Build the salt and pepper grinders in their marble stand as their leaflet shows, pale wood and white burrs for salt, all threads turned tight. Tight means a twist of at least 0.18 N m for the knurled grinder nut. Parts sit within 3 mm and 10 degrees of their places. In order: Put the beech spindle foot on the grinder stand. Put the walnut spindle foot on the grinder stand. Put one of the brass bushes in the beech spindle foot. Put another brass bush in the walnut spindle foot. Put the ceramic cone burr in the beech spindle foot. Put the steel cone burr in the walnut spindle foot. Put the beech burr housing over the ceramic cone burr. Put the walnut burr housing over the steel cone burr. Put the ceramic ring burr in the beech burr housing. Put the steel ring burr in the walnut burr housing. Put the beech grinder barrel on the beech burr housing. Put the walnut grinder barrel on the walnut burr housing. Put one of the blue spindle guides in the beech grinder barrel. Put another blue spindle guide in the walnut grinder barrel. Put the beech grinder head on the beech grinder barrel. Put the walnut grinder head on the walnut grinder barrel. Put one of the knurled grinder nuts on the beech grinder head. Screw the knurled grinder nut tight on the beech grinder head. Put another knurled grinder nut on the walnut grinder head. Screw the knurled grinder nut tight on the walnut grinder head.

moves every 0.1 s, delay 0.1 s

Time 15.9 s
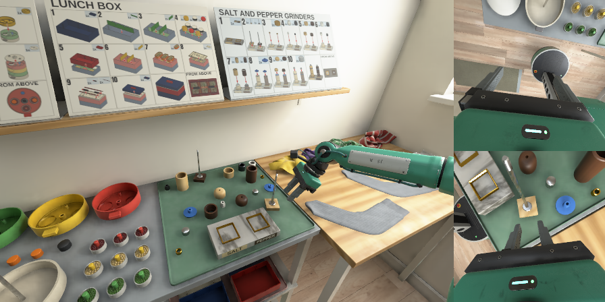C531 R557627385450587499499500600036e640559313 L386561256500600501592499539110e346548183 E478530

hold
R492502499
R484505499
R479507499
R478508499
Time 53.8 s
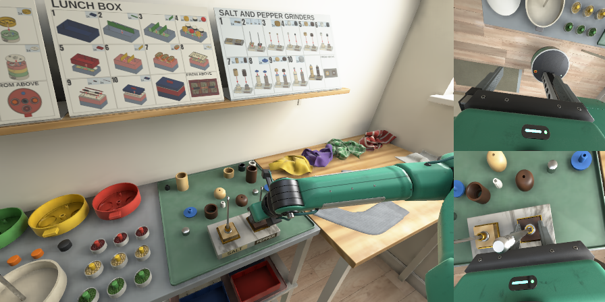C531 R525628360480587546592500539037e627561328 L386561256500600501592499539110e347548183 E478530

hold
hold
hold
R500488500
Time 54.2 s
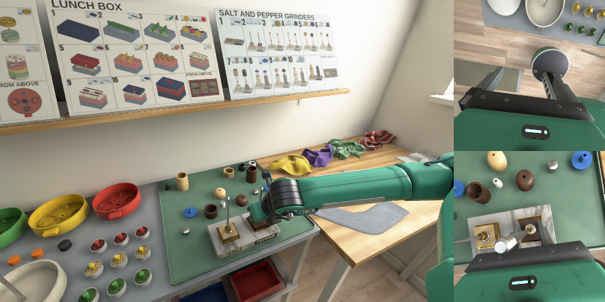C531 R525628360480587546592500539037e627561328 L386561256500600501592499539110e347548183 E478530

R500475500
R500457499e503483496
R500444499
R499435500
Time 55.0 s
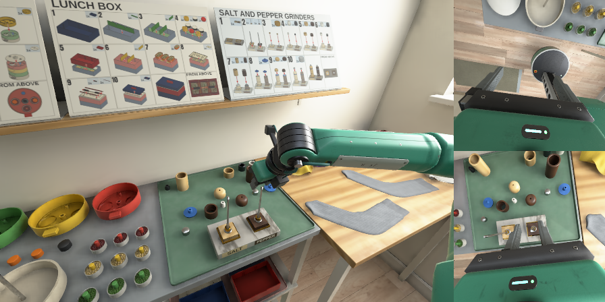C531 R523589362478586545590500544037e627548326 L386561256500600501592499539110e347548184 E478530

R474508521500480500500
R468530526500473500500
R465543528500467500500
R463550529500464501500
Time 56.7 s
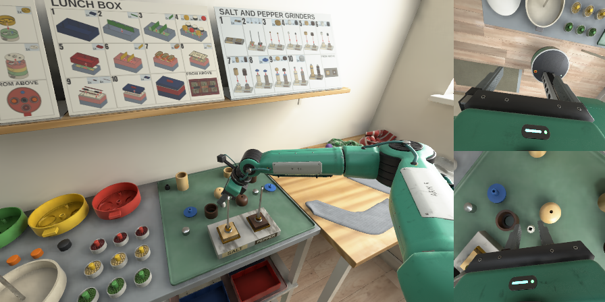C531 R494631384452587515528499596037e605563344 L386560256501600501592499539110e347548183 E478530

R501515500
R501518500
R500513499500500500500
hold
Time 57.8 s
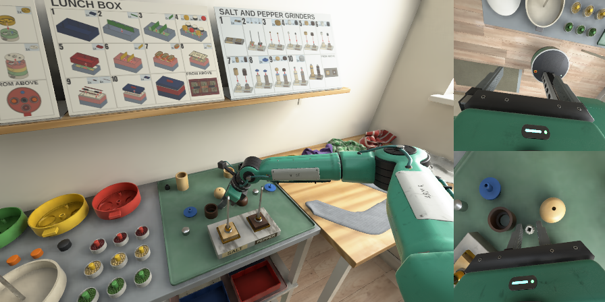C531 R494638384452586515529500596030e605566344 L386560256500600501592499539110e347548183 E478530

hold
R501499500
hold
hold
hold
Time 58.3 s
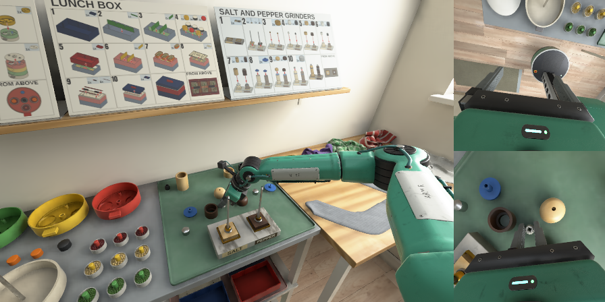C531 R494638384452586515529500596020e604566344 L386560256500600501592499539110e347548183 E478530

R501488499
R501475499e502489500
R501459496e503482498
R501448489500501500500e508478495
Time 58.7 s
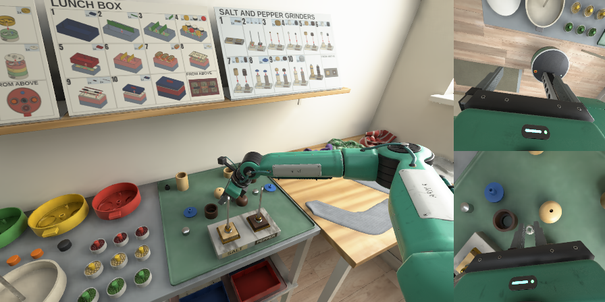C531 R494632384452586515529500596020e605565343 L386561256500600501592499539110e347549183 E478530

R503444479500506500500e512477492
R504445469500511500500e514477490
R506449461500514500500e512478490
R507453456499516500500e511479490
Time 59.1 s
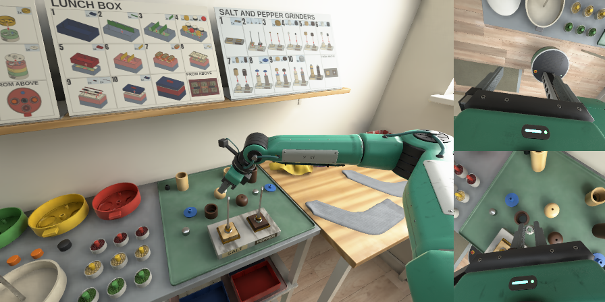C531 R495610375454586520539500592020e610555340 L387561256500600501592499539110e347548183 E478530

R507457455499517500500
R507461458499515499500
R506469464500510499500
R505479471500505500500
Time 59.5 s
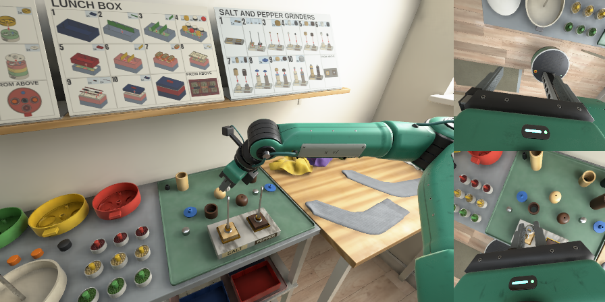C531 R498592358459587529558500581020e614546337 L386561256501600501592499539110e347548184 E478530

R504489479
R503496486
R501501492
R500503496
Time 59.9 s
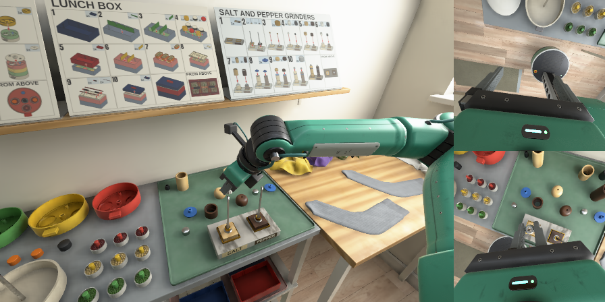C531 R500589350460586531561500580020e615544335 L386561256501600501592499539110e347548184 E478530

R500503498
hold
hold
hold
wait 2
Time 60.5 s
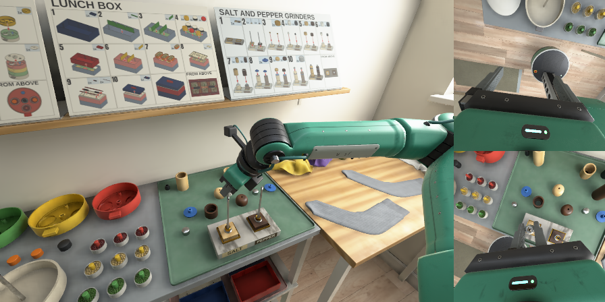C531 R499590349460587530560500580020e615544335 L386561256500600501592499539110e347548184 E478530

hold
R501501498500501500500
R500503498
R500505498
R500507499e499500501
R501511499e498502501
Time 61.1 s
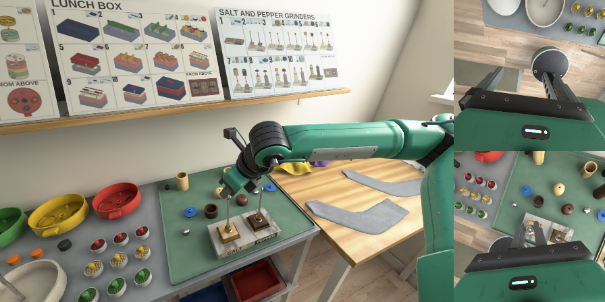C531 R499592349460587530561500579020e614545336 L386561256501600501592499539110e347548183 E478530

R501516499e499505502
R501527499e499510503
R501537499
R501542499
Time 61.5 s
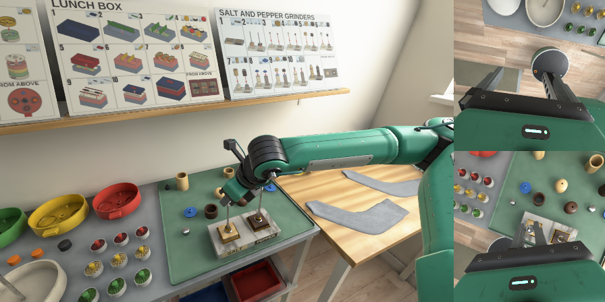C531 R499601349460587531561500579020e614547337 L386561256501600501592499539110e347548184 E478530

R501542499
R501534499
R501524499
R501516499
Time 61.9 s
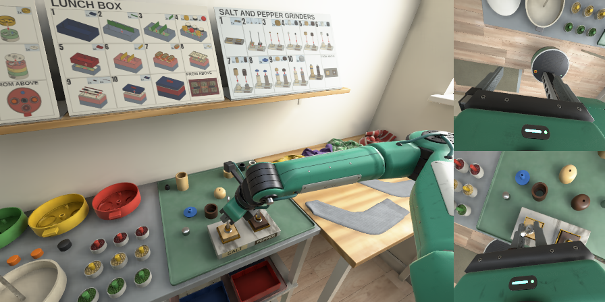C531 R499617349460587530561500579020e613556339 L386560256500600501592499539110e347548183 E478530

R501512499e496502502
R501510499e496500502
R500509499e498503502
R500510499
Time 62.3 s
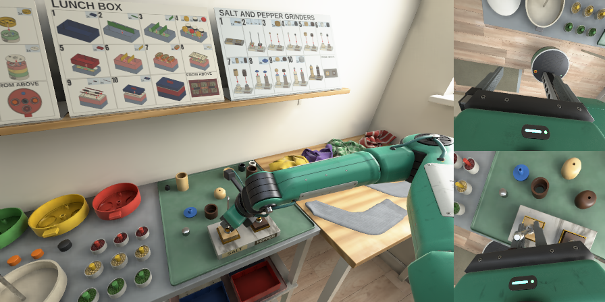C531 R499623349460587531561500579020e612557339 L386561256501600501592499539110e347548183 E478530

R501509499
hold
hold
hold
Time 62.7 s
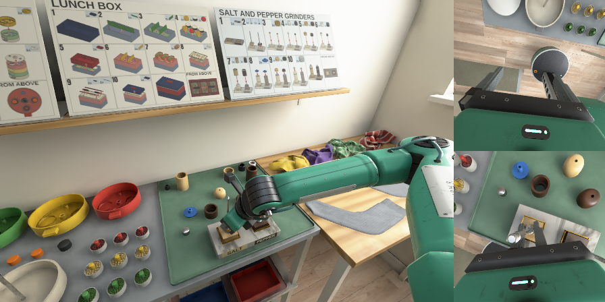C531 R499624349460586531561500579020e612558339 L386561256500600501592499539110e347548184 E478530

R501503499499500499517
hold
hold
hold
hold
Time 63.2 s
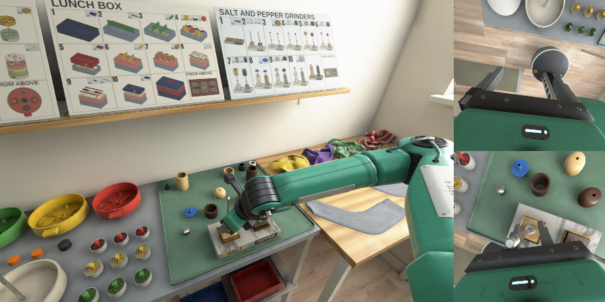C531 R499625349461587530561500579037e612558339 L386561256501600501592499539110e347548183 E478530

hold
hold
hold
R501499500
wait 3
R501489500
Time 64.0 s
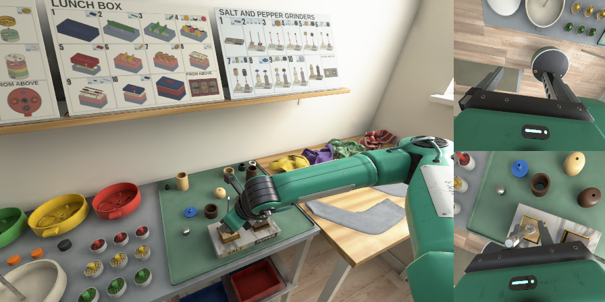C531 R499625349461587530561500579037e612558340 L386561256500600501592499539110e347548183 E478530

R501476500
R501459500
R500447499e502475495
R499440500e500472495
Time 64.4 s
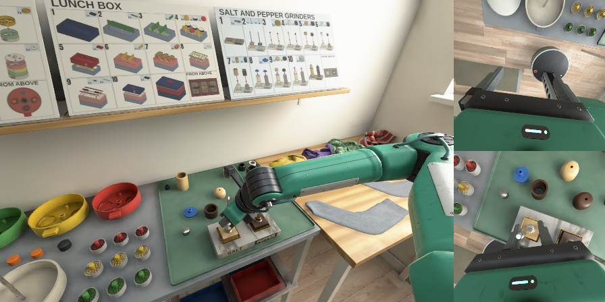C531 R499616349461587530561500579037e613555338 L386561256501600501592499539110e347548183 E478530

R496440501500501500500e497473497
R488451504500502500500e487477504
R478468507500503500500e475480511
R464491512500505500500
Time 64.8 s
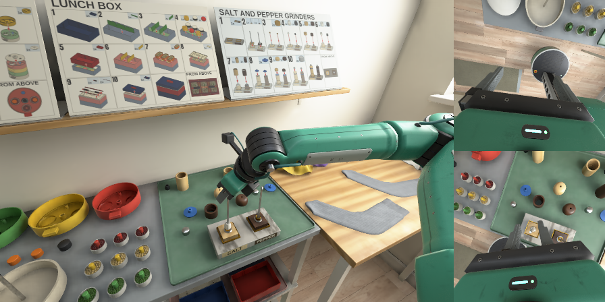C531 R497593350461587531562500578037e612544338 L386561256500600501592499539110e347548184 E478530

R454510516500508500500
R449523521500512500500
R449527525501514500500
R451528530501515500500e436506520
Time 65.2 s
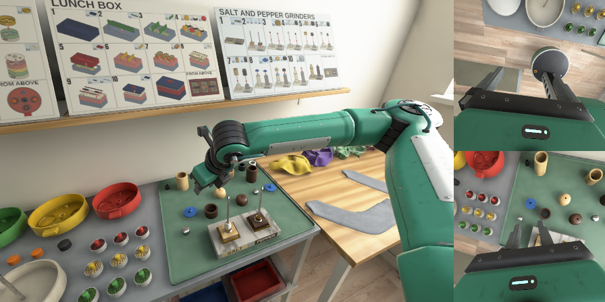C531 R480594356465587534571500571037e592540347 L386560256500600501592499539110e347548184 E478530

R454527536501516500500e439508515
R459524543501516501500e445512511
R463522547501516501500e448514507
R466520551502516501500
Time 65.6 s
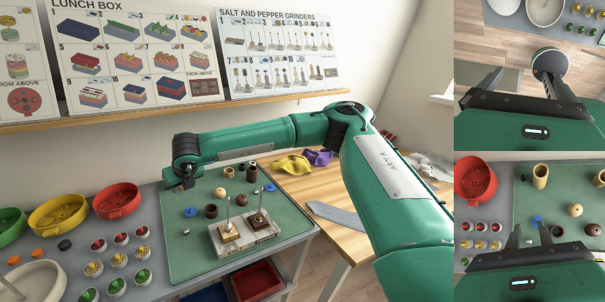C531 R460605371474587541584500554037e567543353 L387561256500600501592499539110e347548183 E478530

R467519552502516500500
R468519553501514500500
R469520552501512501500
R472525548501509501500
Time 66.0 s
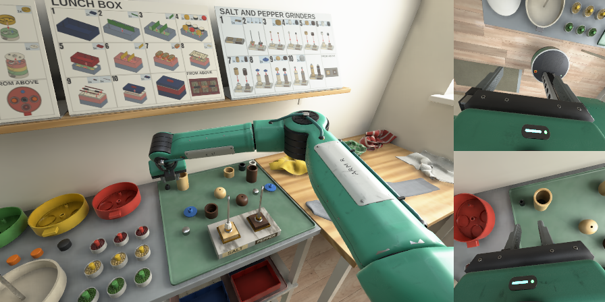C531 R443614394485587546595500532037e540552353 L387560256500600501592499539110e347548183 E478530

R476530540502505501500
R485531526
R493527515
R499519507501500500500
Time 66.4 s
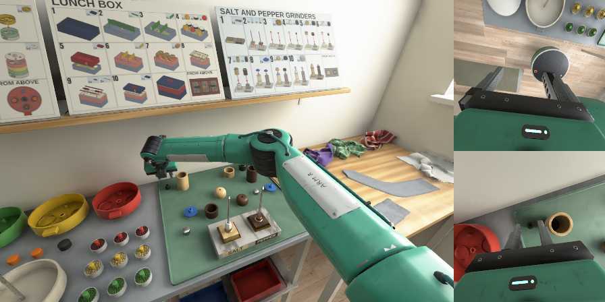C531 R434625407487587548597500526037e528560350 L387560256501600501592499539110e347548183 E478530

R501511502
R502504500
hold
hold
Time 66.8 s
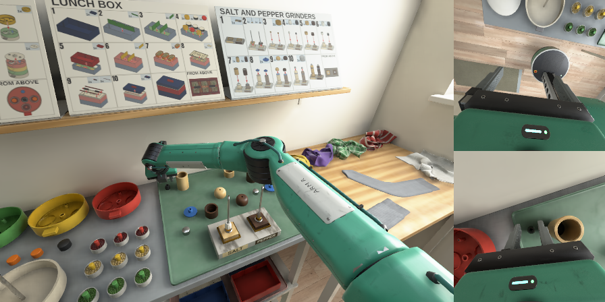C531 R433631409488587548597500526037e526564350 L387560256500600501592499539110e347548183 E478530

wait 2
R502505499
R503510498500501501500
R503514498
R502514499
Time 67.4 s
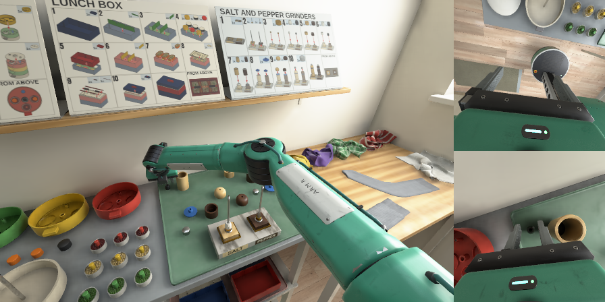C531 R433633409487587548597500525037e526565350 L387560256501600501592499539110e347548183 E478530

R501512499e492504498
R501508499e495504498
Re496504499
hold
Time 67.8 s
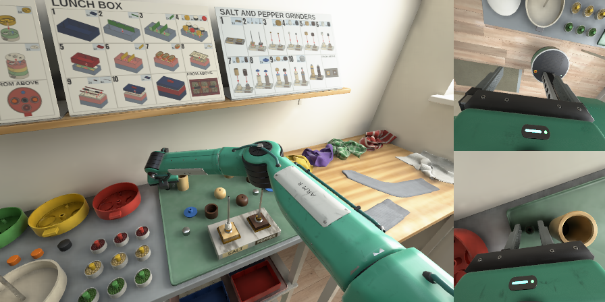C531 R433639409487587548597500525037e525568349 L387561256501600501592499539110e347548183 E478530

hold
hold
R501499499500500500463
hold
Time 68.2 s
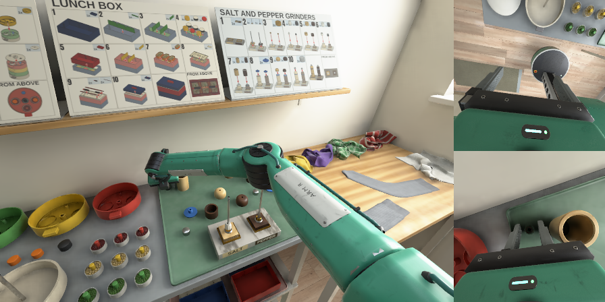C531 R434639409487587548597500525035e525568350 L387561256501600501592499539110e347548183 E478530

hold
hold
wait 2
R501487500
R502473499
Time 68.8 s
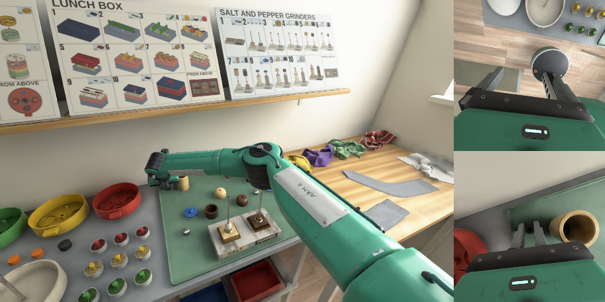C531 R434639409487587548597500525020e525568349 L387561256501600501592499539110e347548183 E478530

R507458494
R514453486
R526459472500498500500
R538471460499495499500
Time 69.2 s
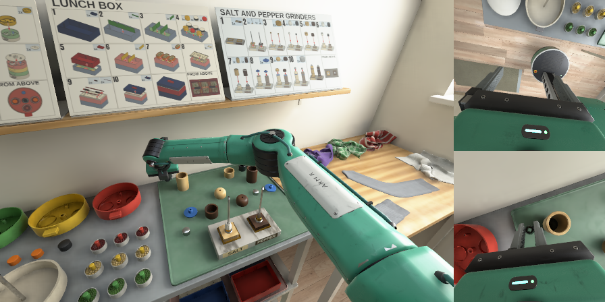C531 R437623405487586549597500525020e531560351 L387561256501600501592499539110e347548183 E478530

R546482452499491499500e560477506
R549488450499488500500
R550491449499486500500
R551489452499485500500
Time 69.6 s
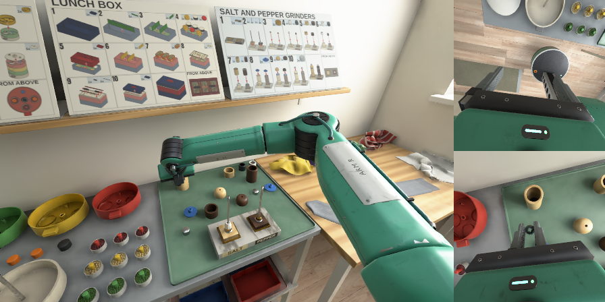C531 R455615386480586547592500538020e555549354 L387560256501600501592499539110e347548183 E478530

R553485457499484499500e564491491
R556481463499484499500e567489485
R558476470499484500500e569492479
R560474476498484500500e574495472
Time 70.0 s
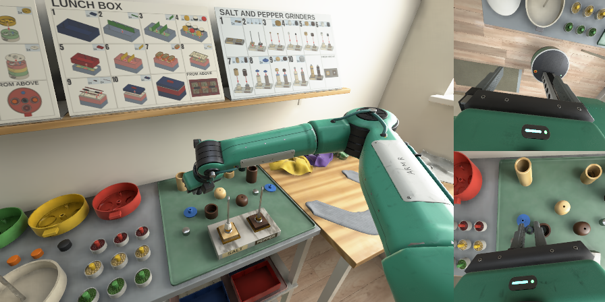C531 R480607369470586541580499560020e589545348 L387561256501600501592499539110e347548183 E478530

R561470482499484500500
R561469486499485500500
R560469487499487500500
R559470488499490500500
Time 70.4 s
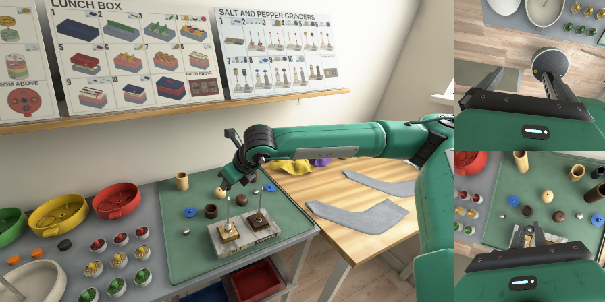C531 R505595363462586533566500576020e619546333 L386561256501600501592499539110e347548183 E478530

R550476490500494500500
R541484492500497500500
R528493494
R518500496
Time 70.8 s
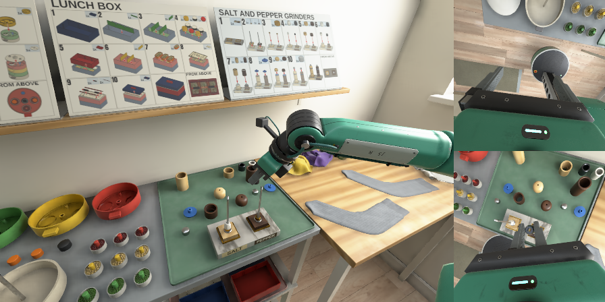C531 R521588360460586531561500579020e632550322 L386561256501600501592499539110e346548184 E478530

R509503498
R505504499
hold
hold
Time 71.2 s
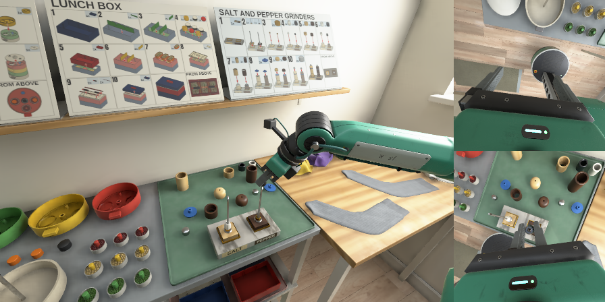C531 R525589360460586531561500579020e636553317 L386561256501600501592499539110e347548184 E478530

R500499499500499500500
hold
hold
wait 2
R500501498
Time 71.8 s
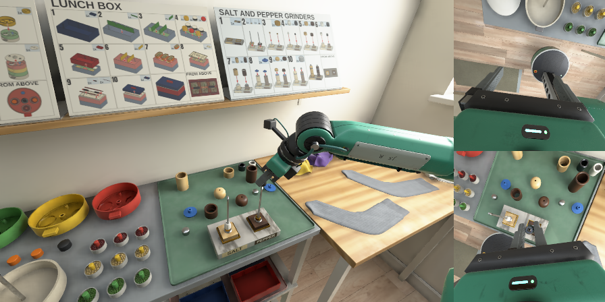C531 R525589360460587530560500580020e636553317 L386561256500600501592499539110e346548184 E478530

R500504498
R500506499
R500507499
R501509499
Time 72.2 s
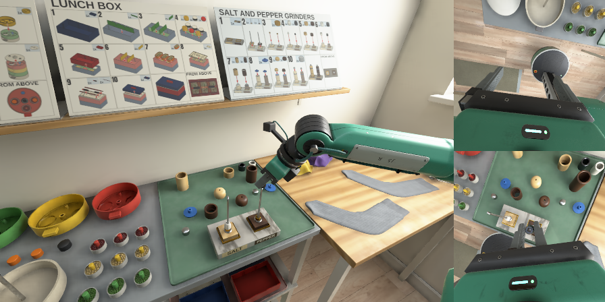C531 R524592360460587530560500580020e636553317 L386561256500600501592499539110e347548184 E478530

R501513499e501499499
R501524499
R501534500
R501543499
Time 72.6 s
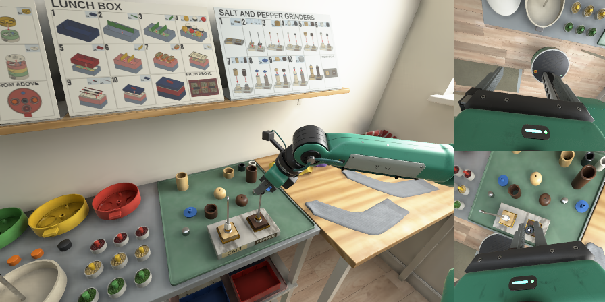C531 R525600360460587530560500580020e636554317 L386561256500600501592499539110e347548184 E478530

R501543500
R501537499
R501527499
R500518499
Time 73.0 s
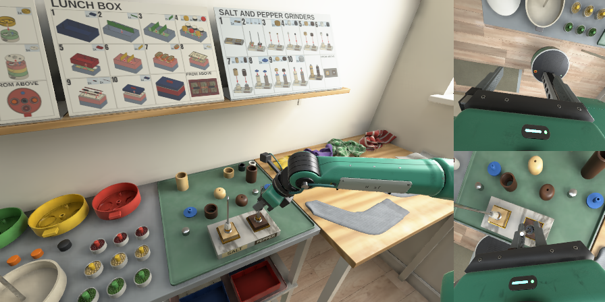C531 R525617360460587530560500580020e636559318 L386561256500600501592499539110e346548183 E478530

R500513499
R501510499
R501510499
R501510499
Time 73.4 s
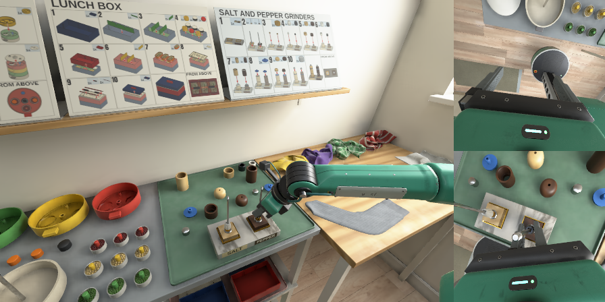C531 R525623360460586530560500580020e636560319 L386561256500600501592499539110e347548184 E478530

R500509499
hold
hold
hold
R501502499499500499540
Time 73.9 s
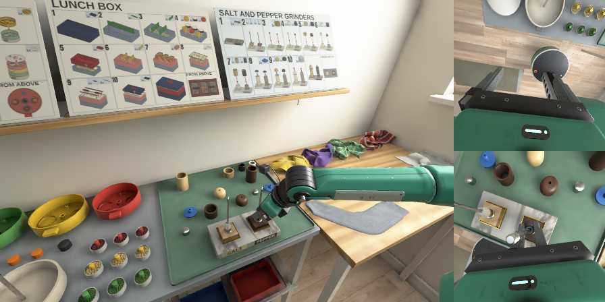C531 R524624360460586531560500580020e635561319 L386561256500600501592499539110e346548184 E478530

R501502499499500499540
R500502500500500500540
hold
R501499499
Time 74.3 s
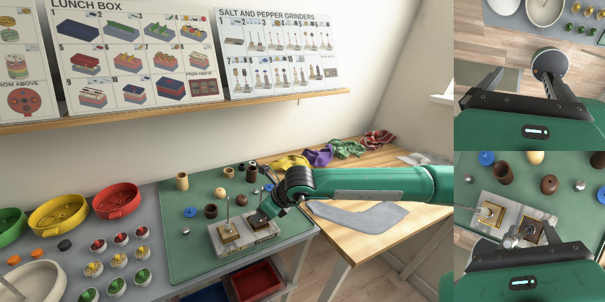C531 R525625360460587530560500580063e635561319 L386561256501600501592499539110e347548183 E478530

hold
hold
hold
R501489499
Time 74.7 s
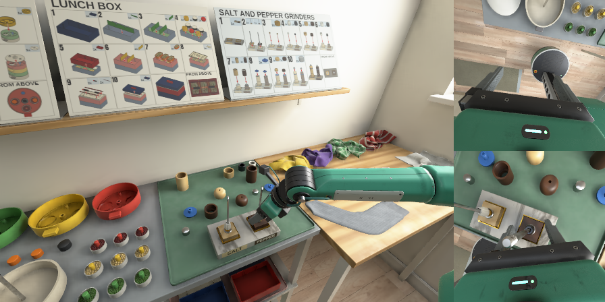C531 R525625360460587530560500580066e635561319 L386561256500600501592499539110e347548184 E478530

R501477499e500492498
R501461499e503488496
R500451501
R498448506500501500500
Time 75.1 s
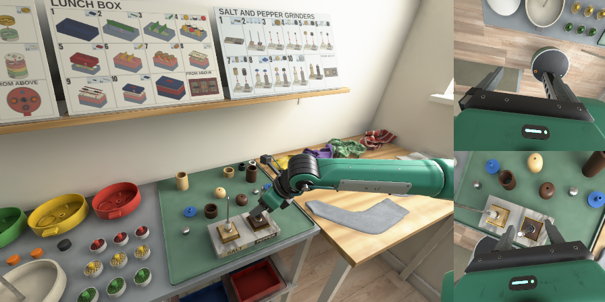C531 R525614360460586530560500580066e636558318 L386560256500600501592499539110e347548184 E478530

R495454513
R492471526500504500500
R488489538500508500500e478487523
R486509547500514500500e470489529
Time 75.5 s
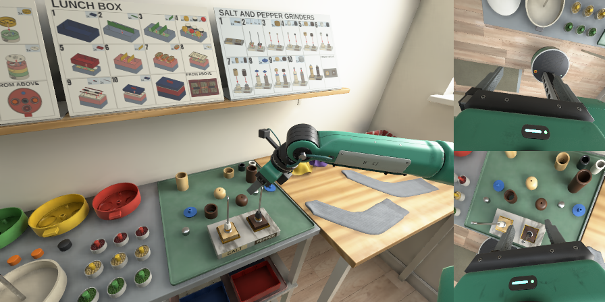C531 R522599368461587532564500577066e633554321 L386561256500600501592499539110e346548184 E478530

R484519553500520500500e464491533
R484526555501523500500
R484527555501524500500
R485527555501525500500
